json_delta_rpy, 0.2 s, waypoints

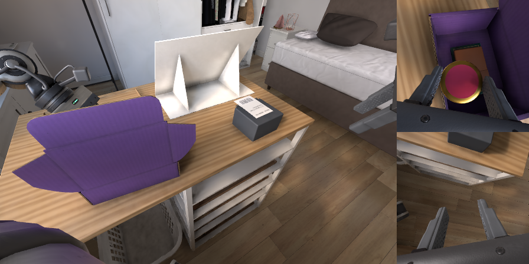R 473 -168 1030, 29 24 -93, 95 -19 25, 44. L 316 351 932, 21 -54 -81, -94 -35 -1, 60. Base. Head 22 44. Camera 116 31 1237, 67 27 -70, 38 -93 0

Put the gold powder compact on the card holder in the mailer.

{"right": {"position": {"x": 0.0, "y": 0.0, "z": 0.1}}, "left": {"position": {"x": -7.7, "y": -38.6, "z": -28.3}, "rotation": {"roll": -0.6, "pitch": 0.3, "yaw": -6.1}, "grip": 0.48}}
